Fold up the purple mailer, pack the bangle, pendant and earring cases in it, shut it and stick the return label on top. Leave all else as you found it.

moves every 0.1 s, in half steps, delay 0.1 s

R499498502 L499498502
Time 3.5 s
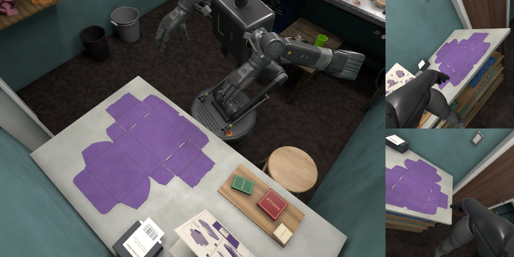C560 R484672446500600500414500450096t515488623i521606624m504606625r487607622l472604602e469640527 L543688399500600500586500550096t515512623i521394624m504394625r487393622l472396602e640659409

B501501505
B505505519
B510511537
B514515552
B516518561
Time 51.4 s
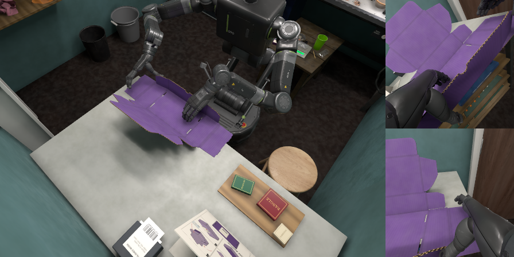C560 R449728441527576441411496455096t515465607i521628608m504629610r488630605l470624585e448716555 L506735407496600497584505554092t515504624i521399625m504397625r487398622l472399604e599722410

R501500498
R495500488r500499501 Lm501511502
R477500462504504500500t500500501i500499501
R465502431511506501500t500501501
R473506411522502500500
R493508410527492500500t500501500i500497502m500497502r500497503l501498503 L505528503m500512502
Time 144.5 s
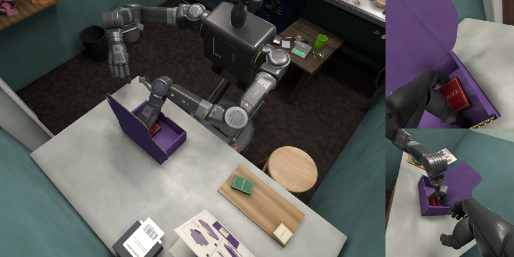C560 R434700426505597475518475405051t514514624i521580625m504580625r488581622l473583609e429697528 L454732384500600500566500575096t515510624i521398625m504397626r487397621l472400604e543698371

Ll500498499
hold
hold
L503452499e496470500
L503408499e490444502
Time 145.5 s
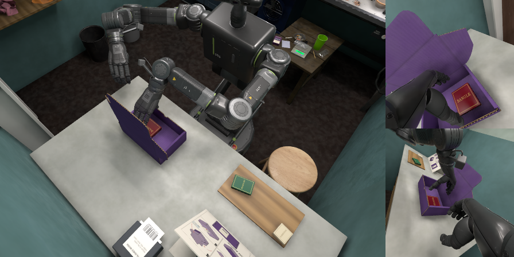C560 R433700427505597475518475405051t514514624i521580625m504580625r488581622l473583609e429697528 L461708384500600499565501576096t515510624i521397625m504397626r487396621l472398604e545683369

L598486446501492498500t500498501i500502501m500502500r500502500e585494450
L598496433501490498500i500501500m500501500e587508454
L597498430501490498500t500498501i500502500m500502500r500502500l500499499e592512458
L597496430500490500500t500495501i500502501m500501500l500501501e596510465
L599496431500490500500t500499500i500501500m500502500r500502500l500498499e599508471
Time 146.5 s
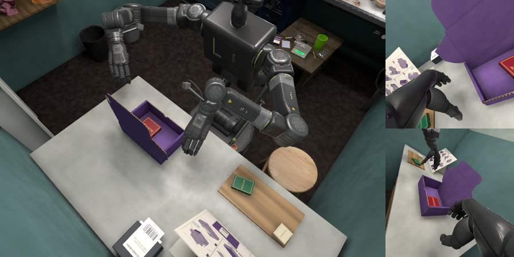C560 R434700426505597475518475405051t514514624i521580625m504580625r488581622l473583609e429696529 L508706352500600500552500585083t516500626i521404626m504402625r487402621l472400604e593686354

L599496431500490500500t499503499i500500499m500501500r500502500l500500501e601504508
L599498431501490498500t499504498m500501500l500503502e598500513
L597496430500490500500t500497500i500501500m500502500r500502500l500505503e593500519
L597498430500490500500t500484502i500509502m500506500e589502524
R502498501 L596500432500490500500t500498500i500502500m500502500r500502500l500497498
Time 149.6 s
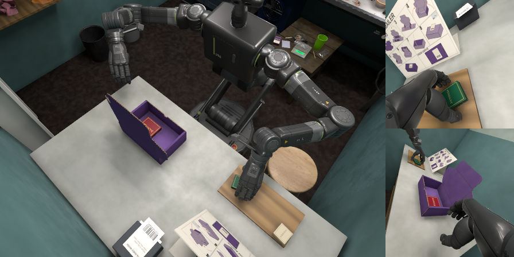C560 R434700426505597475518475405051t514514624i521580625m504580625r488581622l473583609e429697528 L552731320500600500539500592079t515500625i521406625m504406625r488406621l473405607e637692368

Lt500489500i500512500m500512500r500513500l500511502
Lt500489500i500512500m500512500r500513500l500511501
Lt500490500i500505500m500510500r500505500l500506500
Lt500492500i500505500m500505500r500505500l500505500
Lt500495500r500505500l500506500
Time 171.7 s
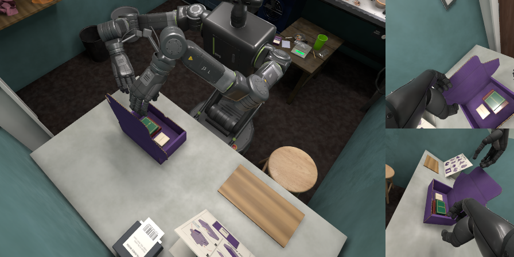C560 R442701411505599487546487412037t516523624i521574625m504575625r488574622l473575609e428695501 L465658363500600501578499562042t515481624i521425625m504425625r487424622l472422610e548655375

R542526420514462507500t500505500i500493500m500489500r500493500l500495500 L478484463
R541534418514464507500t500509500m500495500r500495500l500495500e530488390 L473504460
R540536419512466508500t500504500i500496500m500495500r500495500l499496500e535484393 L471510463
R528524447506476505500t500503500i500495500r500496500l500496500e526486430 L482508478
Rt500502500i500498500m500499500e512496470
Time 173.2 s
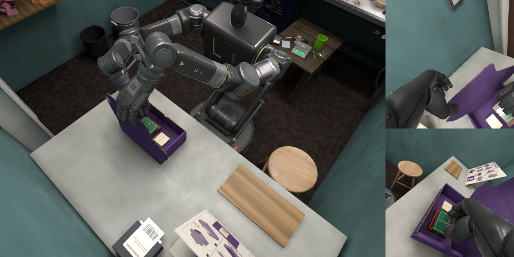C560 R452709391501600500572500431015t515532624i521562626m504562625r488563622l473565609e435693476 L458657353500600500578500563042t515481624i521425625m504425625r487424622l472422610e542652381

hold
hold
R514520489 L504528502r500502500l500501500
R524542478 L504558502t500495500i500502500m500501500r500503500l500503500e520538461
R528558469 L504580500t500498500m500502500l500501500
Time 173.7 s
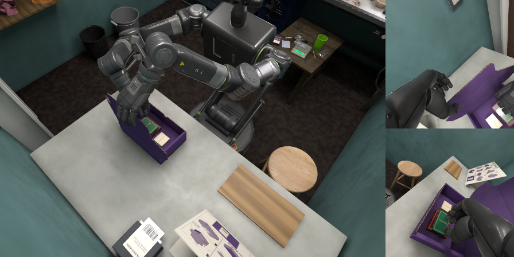C560 R453712390501600500572499431015t515532624i521562626m504562625r488563622l473565609e436694474 L458661353500600500578500563042t515481624i521425625m504425625r487425622l472423610e544656377

R526556470 L504572500t501492499i500504500m500502500l500501500
R517546484 L504546502t501483496i500509498m500505499
R509538495 L503516504t500501500i500500501m500501500
R503534504 Li500497500
R501532503 Li500495501
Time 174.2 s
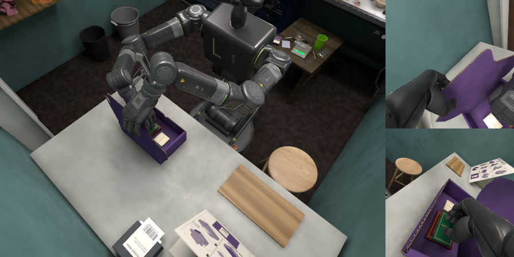C560 R457724385500600500573500431015t515532624i521562626m504562625r488563622l473565609e437701473 L459673353500600500578500563028t516472623i521430625m504429625r487427622l472424610e547663372

R501522503
hold
hold
Ri500501500
hold
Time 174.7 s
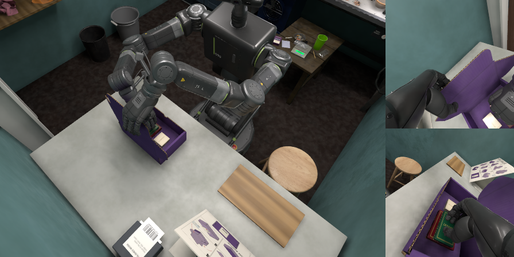C560 R457725385501600499572499431015t515532624i521562625m504562625r488563622l473565609e437701473 L459673353500600500578500563036t515478624i521427626m504428625r487427622l472424610e547663372

hold
hold
Rt501499501m500501500 L501496498
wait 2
L500498500
Ri501501500
Rt501498501
Lt500495500i500505500m500505500r500505500l500504500
L500500500500502500500
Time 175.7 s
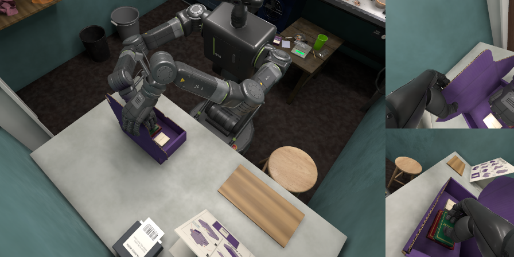C560 R457725385500600500572500431015t515532624i522563625m504563625r488563622l473565609e437701472 L459673353500600500578500563036t515478624i521427626m504428625r487427622l472424610e546663372

Li500506500m500505500r500506500l500504500
Rt500497501i499500500 Lt500497500i500506500m500505500r500506500l500505500
Lt500497500i500506500m500505500r500506500l500505500
Lt500497500i500506500m500505500r500506500l500506500
Ri500499500 Lt500497500i500506500m500505500r500506500l500506500
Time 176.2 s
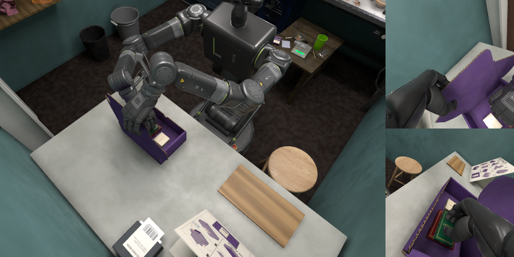C560 R457725385500600500572500431015t515532624i521563625m504563625r488563622l473565609e437701472 L458673353500600500579500562020t515472624i521437626m504437625r487437622l472432610e546663372

Rt500496501 Lt500497500i500506500m500505500r500506500l500506500
Lt500496500i500506500m500505500r500506500l500506500
L502500501t500496500i500506499m500505500r500506500l500506500
Lt500496500i500507499m500505500r500506500l500506500
Lt500496500m500505500l500506500
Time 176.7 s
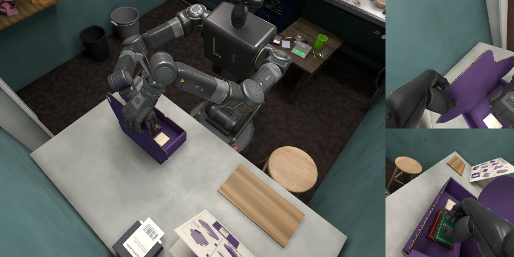C560 R457725385500600500572500431015t515532624i521562625m504563625r488563622l473565609e437701472 L458673353500600500579500562007t516467624i521446625m504444625r487446622l472442610e546663372

L500500500t499496500i500503500m500505500
Lt500499500i500501500m500501500r500502500l500504500
Lt501484494i499509496m500503497r500504500l500505500
L502500501496500503500t504469485i498517491m500506495
Ri500500501 L504500502488500512500t506460477i498523487m501509494
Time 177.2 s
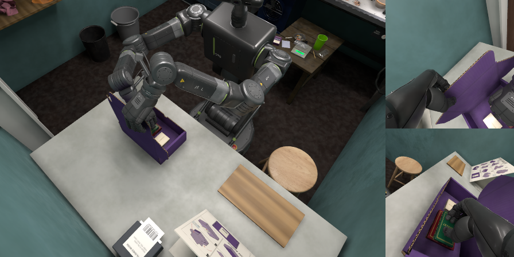C560 R457725385500600500572500431015t515532624i521562625m504563625r488563622l473565609e437701472 L458673353500600500578500562000t515463624i521448625m504450624r487452622l472450610e547663372

L506498505476500522500t505463479i497524487
L509498509471500526500i496525487m501509496r502507496
Ri500502500 L509500509469500527500m499510495
L508502511471500528500i497526486
Rt501497501 L509502509469500527500
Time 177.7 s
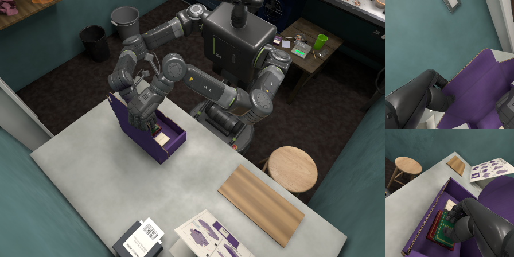C560 R457725385500600499572499431015t515531624i521561625m504563625r488563622l473565609e437701472 L459673354482596479576527559000t516460623i521448626m503450624r488452622l472451610e557670364

Ri500502500 L509502509468500529500
L507504508468500529500l501502499
L507506508471500528500
L509506509469500527500e529528486
L509508509468500529500e526528488
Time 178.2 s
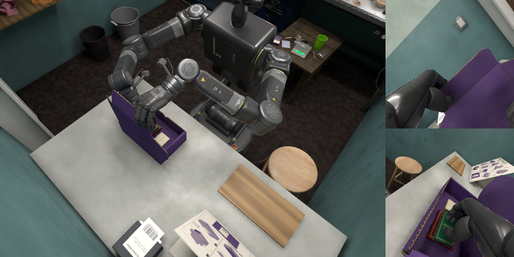C560 R457725385500600500572500431016t515532624i521563625m504563625r488563622l473565609e437701472 L460674355461581456566558548000t516461623i521448625m502451624r488453622l472451609e565677359

L510510512468498529500
L512510512468498529500
L512512512468500529500
L510512512468500529500
L510512512467498531500
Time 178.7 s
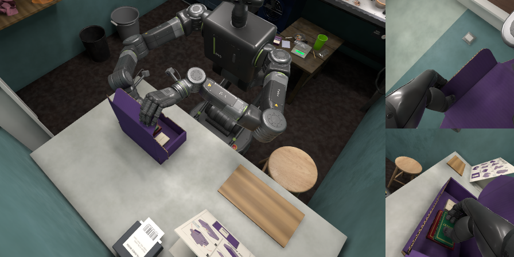C560 R457725385500600500572500431016t515532624i521563625m504563625r488563622l473565609e437701472 L463675358444555438549582529000t516461623i521448625m502451624r488453622l472451609e570687357

L509514509467498531500e507544499
Rt501496501 L507514508467498531500t503464480i497526486m503510494
Ri500500501 L504514502468498529500
L497516496468498529500
L490522488468498529500
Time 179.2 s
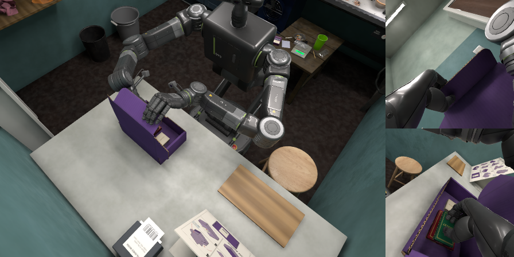C560 R457725385500600500572500431016t515531624i521562626m504563625r488563622l473565609e437701472 L464677360435523428528596505000t516461623i521448626m502451624r488453622l472451609e572698357

Ri501501500 L487528485471498528500t502472487i498520490m503509495r501505497e491540509
R498522504 L491534487t500490496i499507497m501503498r500502499l501500500
Rt501497501 L497538492t500501500i500500499m499500500r500499500l500499500
Rt501497501 L503534495504498496500t500502500i500500499m499500499l500498500
Ri500501500 L506526496506498492500i500502499l499499500
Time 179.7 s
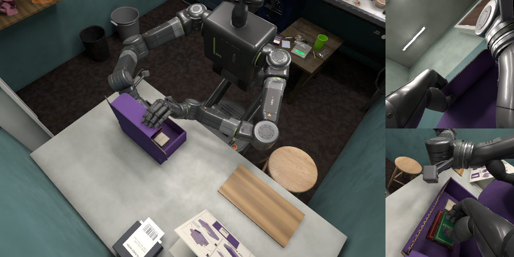C560 R457725385500600499572500431016t515531624i522562625m504563625r488563622l473565609e437701472 L463682358433501426513598489000t516461623i521444626m501448625r487450623l472451609e571704359

L509518495509498491500t500502500i500503499m500501499r501501499l500499500
L511516496509498491500t500505500i500500499m500499499r500497500l500496500
Ri499500500 L511520496512498490500t500511501i500493498m500490499r500490499l499486501
R499522502503500499500 L510522498512498488500t500505501i499499497m501495498r501490499l501492500
L510522498515498487500t500507501i499497497m503492498r501484498l500490500
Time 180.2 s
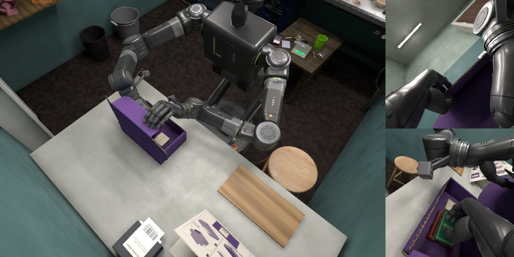C560 R457725385500600499572499431016t515532624i521563625m504563625r488563622l473565609e437701473 L465685359433510426520598495018t516469623i522434626m500437625r487440623l471441610e574704358

L509522500516498486500t500505501i499500498m503495499r502489497l501492499e508492497
L507530499520498481500t499510501i499497498m505491499r501489497l501490500e506490496
L504536497526498475500t499512500i499496497m504490498r500493500l500489500e504488496
L494546490530500470500t500508500i499500498m504493498l500489500e501492498
L485552481530500470500t500503500i500506499m503500499e496492498
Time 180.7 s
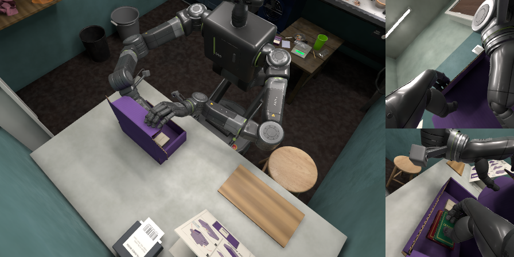C560 R457725385500600499572499431015t515532624i521562625m504563625r488563622l473565609e437701473 L467690360436530429532594510050t515481624i521415624m505417624r488422621l473427610e575702357

L487542482521500479500i500510500m502505500r499502501e496494500
L492522489i500510500m501508500
Ri501500501 Li500510500m499507501
Li500509500m498504501
hold
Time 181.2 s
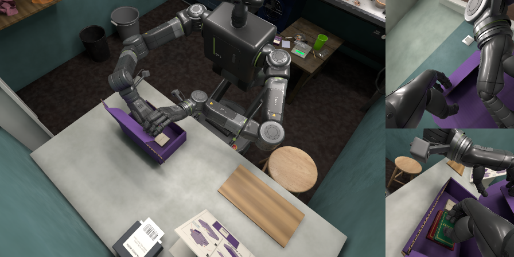C560 R457725385500600499572500431016t515531624i521562626m504563625r488563622l473565609e437701472 L466696358440544433542588520044t515482625i520424624m507422624r487424622l473422609e575701357

Ri500501500 Li500505501m498502501
Li501504501m498501501
Ri500502500
Li501503500
Li500502500
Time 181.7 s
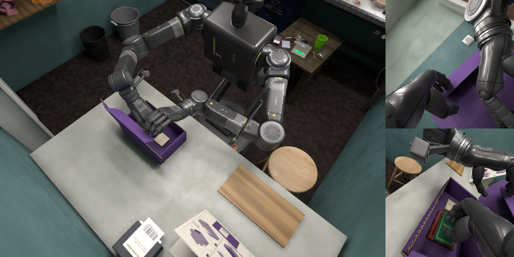C560 R457725385500600500572500431016t515531624i521562625m504563625r488563622l473565609e437701472 L466696358440544433542588521042t515482625i521427626m504424626r487424622l473422609e575701357

R499516506 L513494513501498498500
R498508513 L538478537i500501500
R499490524 L559462547503498499500e521482493
R500466536501502498500i500501500 L572450544506500496500i500501500e529470490
R498448539498506495500 L573452525515504496500i500500499e547466490
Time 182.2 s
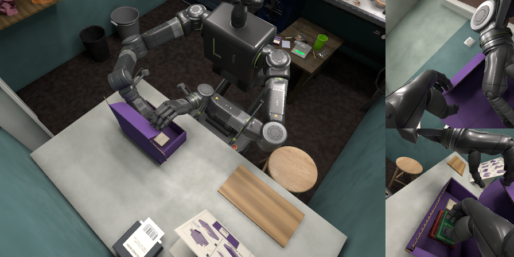C560 R457724387500600501572500431018t516529625i521563626m504563625r488563622l473565609e437701473 L473692364440545434542588522042t515482625i521426626m504424626r487424622l473422609e577700356

R495446538497512492500t499501500r500501500 L571462501527508495500
R489452530497518487500t499502499m500501500l499501500 L565472481537512498500i500498500
R487460527498520486500 L560478474538512499500
R480462528497524483500t500500499i500501500m500501500r500501500l500501500e484492541 L551482469538512501500
R471464532498528481500 L543484468536512500500l500501500
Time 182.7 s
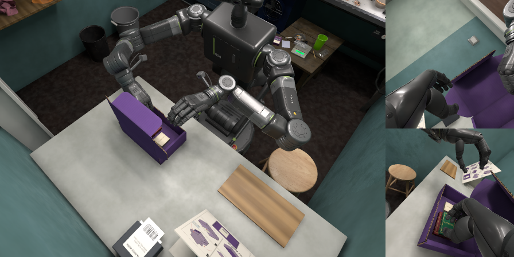C560 R454712396510599498561492421018t515530624i521564626m504563625r488564622l472566609e432698484 L490685363436562455546578541043t515482625i521425625m504424626r487424622l473422609e598693355

R463464533496532480500t500498500i500501500m500502500r500502500l500502500 L534486468531512500500
R461468534495534478500i500501500 L528490467530510499500
R461470534495534478500t500498500i500502500m500502500r500502500 L522492464527508500500
R460470531495532478500t500499500i500501500r500501500 L520494465527508500500e548486511
R460472531497532479500t500498500i500502500m500502500r500501500l500502500 L520494465527508500500
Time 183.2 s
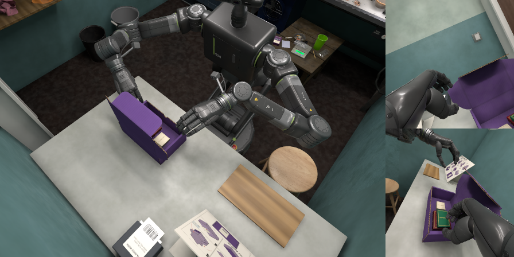C560 R446704403526596489534480408023t515528624i521566626m504566625r488566622l472568609e429699497 L496683355433571477551566556043t515482625i521425625m504424626r487424622l473422609e613690357

R460472531495534478500t500499500i500501500m500501500l500501500 L521494466527510500500m500501500
R461472534495534478500t500498500i500502500m500502500r500502500l500502500 L520494468525510499500
R462472532495534478500i500501500r500501500 L519494467525508499500
R461472530495532478500t500498500i500502500r500502500l500502500 L517494466525508499500
R461474525495532478500i500501500 L515496465525508499500
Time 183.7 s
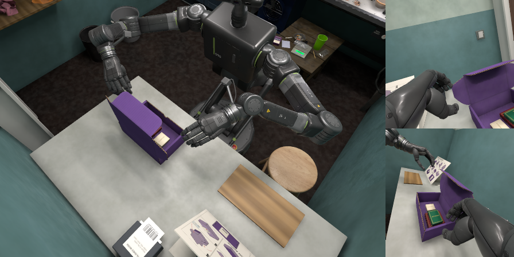C560 R436697410539589476503473404027t515526624i521568626m504568625r488568622l473570609e428699510 L501682347433574498556552565042t515482625i521425625m504425626r487424622l473422609e621688360

R463474520497532479500t500498500i500502500m500502500r500502500l500502500 L510496467525508499500
R466474514497534479500t500499500i500501500m500501500r500501500 L503496468524508501500t500499500i500501500r500501500
R466476506495534478500t500498500i500502500m500502500r500502500l500502500 L495498471524508501500
R468480497495534478500i500501500r500501500 L488500470522508500500
R470482488495532478500t500498500i500502500m500502500r500502500l500502500e499492511 L480502472522508500500
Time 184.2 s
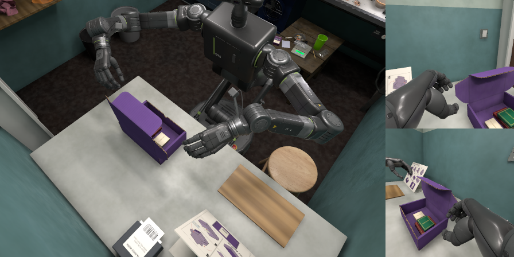C560 R428691411546580462471473408031t515524624i521570626m504570625r488571622l473573609e428699517 L501682340433572518560538570041t515481625i521426625m504425626r487425622l473422609e620688359

R471482481497532479500i500501500r500501500l500501500 L475502470522506500500
R471482477495534479500t500498500i500502500m500502500r500502500l500501500 L471504472521506499500
R472482475495534479500i500501500r500501500 L469504472521506499500
R474484476495534478500t500498500i500502500m501502500r500502500l500502500 L469504473521508499500
R475482474495534478500i500501500r500501500 L469504473522508500500m500501500l500501500e453498490
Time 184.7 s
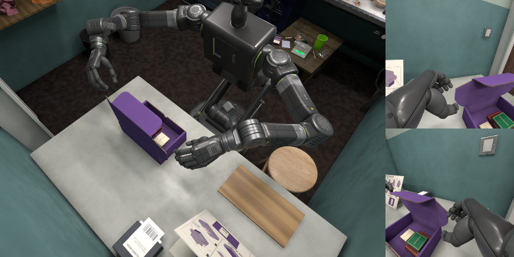C560 R420686405547569446442479422036t514521624i521572626m504573625r488573622l473575609e427697517 L494683333435567536565525572041t515481625i521426625m504425626r487425622l473422609e609689356

R475482474495534478500t501498500i500502500r500502500l500502500 L469504472522506500500e451498491
R475482474496532480500i500501500m500501500 L471502472521506499500
R482486482496524485500 L478500480515504501500
hold
hold
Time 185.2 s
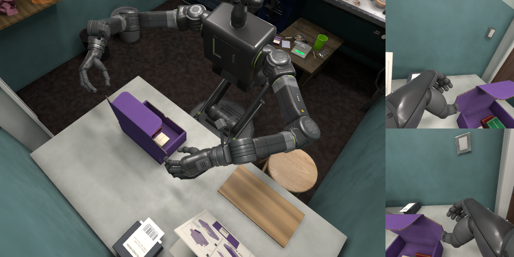C560 R415683399544561434424486437039t515520624i521574626m504574626r488575622l473576609e427696514 L488684328437561548568514572040t515481625i521426625m504426626r487425622l473423609e600689354

L503498504
R501498503
hold
hold
R500500500
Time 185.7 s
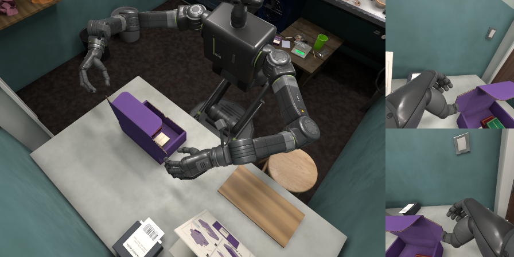C560 R415683399544561434424486437039t515520624i521574626m504574626r488575622l473576609e427696515 L488684328437561548568514572040t515481625i521426625m504426626r487425622l473423609e600689355

hold
hold
hold
R518514478t500501500i500499500m500499500r500498500l500499500 L480510519501502498500t500498500i500501500m500501500r500502500l500502500
R536528455t500506499i500496499m500498499r500497500l500497500 L456524539501504498500t501493499i500504499m500503499r500504500l500503500
R546538438t500502501i500497500m500497500 L441536551499506497500t500497500i500502500m500503500r500503500l500501500
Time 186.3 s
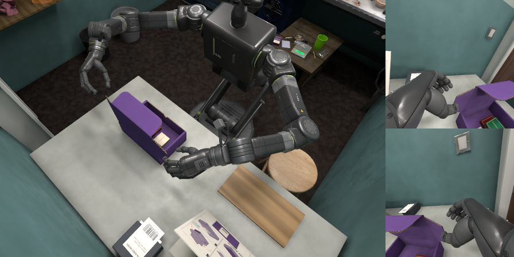C560 R418686395544561434424486437036t515521624i521573625m504573625r488573622l473575609e427697512 L484686331438562549569514571037t515479624i521427625m504427625r487427622l473425609e598690354

R542534443t500506499i500496499m500498499 L446534547500506500500t500493499i500503500m500503500l500502500
R531522464t501515497i499492499m500495499 L466520532t501485497i500508499m500504499l500501500
R515508487500500500500t500499500i500501500m500499500 L486506515t500501500i500501500m500499500
R504496502i500503501 L500496504m500499500
Rt499491502
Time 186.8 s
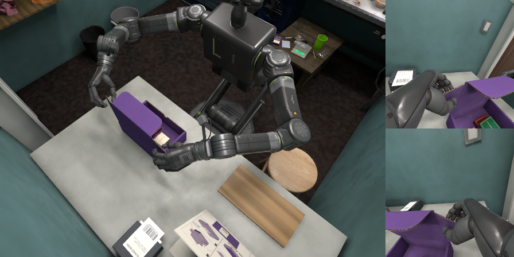C560 R424691387544561434424487437025t516529623i521568625m504570625r488572622l473574609e428700506 L476691337440562550571513569025t516471623i521432625m504430625r487428622l473426609e593692354

hold
hold
Rt500503500i500496500m500498500r500497500l500497500 Lt500498500i500502500m500503500r500504500l500502500
Rt500506500i500494500m500496500r500494500l500495500 Lt500496500i500504500m500505500r500506500l500505500
Rt500506500i500494500m500496500l500495500 Lt500496500i500504500r500506500
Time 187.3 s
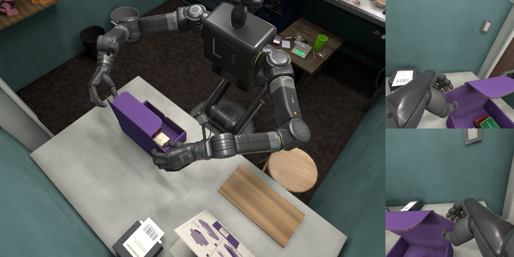C560 R424691387544561434424487437028t515525625i521568626m504569625r488569622l473571609e428699506 L476691338439562550571513569028t515475624i521431625m504432625r487432622l473428609e593692354

Rt500505500i500494500m500496500r500494500l500495500 Lt500496500i500504500m500505500r500506500l500505500
Rt500505500i500494500m500496500r500494500l500496500 Lt500497500i500504500m500505500r500506500l500505500
Rt500504500i500494500m500496500r500494500l500496500 Lt500497500i500504500m500505500r500506500l500505500
Rt500505500i500494500m500496500r500494500l500496500 Lt500496500i500504500m500505500r500506499l500506500
Rt500505500i500494500m500496500r500494500l499496500 Li500505500m500505500r500506499l500506500
